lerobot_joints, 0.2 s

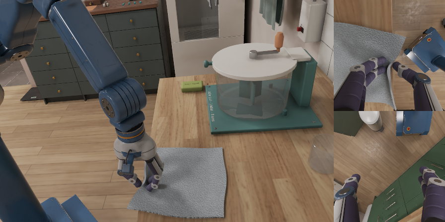R joints 160 29 95 -30 -64 -88, 521 -384 203, 1 0 -100, -1 100 0, 126, tips 0 -75 146, 12 74 147, -12 74 147. L joints 129 8 87 -8 -41 39, 595 278 20, 0 0 -100, -77 -64 0, 13, tips 0 15 145, 12 -15 147, -12 -15 146. Torso joints 749. Camera 1020 58 527, -66 50 -55, 66 74 -13
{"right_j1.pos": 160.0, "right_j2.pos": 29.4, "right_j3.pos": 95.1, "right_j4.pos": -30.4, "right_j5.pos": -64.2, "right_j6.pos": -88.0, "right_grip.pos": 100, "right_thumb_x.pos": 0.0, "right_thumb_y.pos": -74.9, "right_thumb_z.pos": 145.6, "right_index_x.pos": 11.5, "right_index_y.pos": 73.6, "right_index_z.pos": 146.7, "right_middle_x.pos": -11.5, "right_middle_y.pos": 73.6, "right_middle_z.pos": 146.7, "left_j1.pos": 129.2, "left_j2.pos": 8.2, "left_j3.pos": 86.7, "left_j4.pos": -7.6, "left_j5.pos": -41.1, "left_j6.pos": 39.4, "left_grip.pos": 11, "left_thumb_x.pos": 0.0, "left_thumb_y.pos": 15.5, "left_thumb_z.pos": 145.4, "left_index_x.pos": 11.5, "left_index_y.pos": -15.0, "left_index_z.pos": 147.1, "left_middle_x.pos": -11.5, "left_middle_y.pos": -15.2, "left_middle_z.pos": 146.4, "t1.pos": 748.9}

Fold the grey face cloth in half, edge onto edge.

{"right_j1.pos": 159.8, "right_j2.pos": 29.2, "right_j3.pos": 94.9, "right_j4.pos": -30.2, "right_j5.pos": -64.2, "right_j6.pos": -88.1, "right_grip.pos": 100, "right_thumb_x.pos": 0.0, "right_thumb_y.pos": -74.9, "right_thumb_z.pos": 145.6, "right_index_x.pos": 11.5, "right_index_y.pos": 73.6, "right_index_z.pos": 146.8, "right_middle_x.pos": -11.5, "right_middle_y.pos": 73.6, "right_middle_z.pos": 146.8, "left_j1.pos": 128.5, "left_j2.pos": 8.5, "left_j3.pos": 85.6, "left_j4.pos": -7.9, "left_j5.pos": -41.7, "left_j6.pos": 39.2, "left_grip.pos": 0, "left_thumb_x.pos": 0.0, "left_thumb_y.pos": 11.0, "left_thumb_z.pos": 145.4, "left_index_x.pos": 11.5, "left_index_y.pos": -8.9, "left_index_z.pos": 146.5, "left_middle_x.pos": -11.5, "left_middle_y.pos": -10.2, "left_middle_z.pos": 146.4, "t1.pos": 748.8}
